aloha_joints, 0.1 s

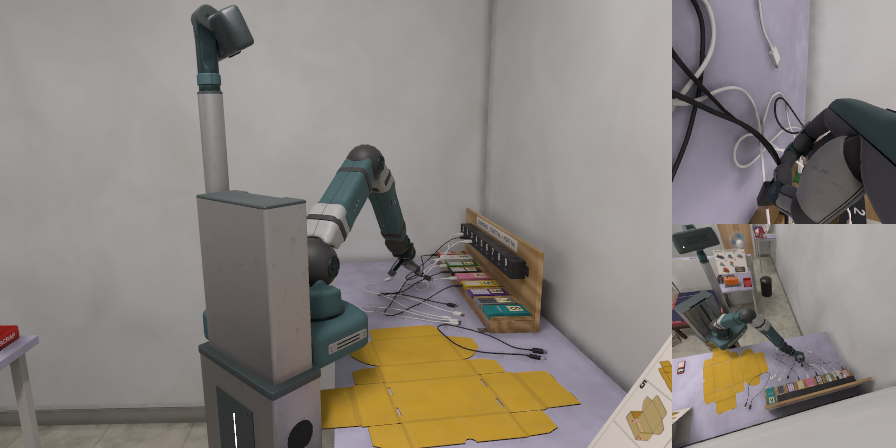R joints -17 48 97 -20 -59, 722 185 66, 61 -35 -71, 49 87 0, 0, tips 18 44 107, 19 54 108, 6 45 63. Torso joints 590. Base. Camera -574 -739 580, 68 71 -20, 72 -70 -3
[-0.303, 0.836, 1.687, -0.345, -1.026, 0.00, 0.018, 0.044, 0.107, 0.019, 0.054, 0.108, 0.006, 0.045, 0.063, 0.590, 0.000, 0.000, 0.000]

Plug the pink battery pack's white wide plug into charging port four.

[-0.257, 0.854, 1.674, -0.342, -1.019, 0.00, 0.021, 0.063, 0.092, 0.023, 0.036, 0.095, 0.006, 0.045, 0.063, 0.590, 0.000, 0.000, 0.000]
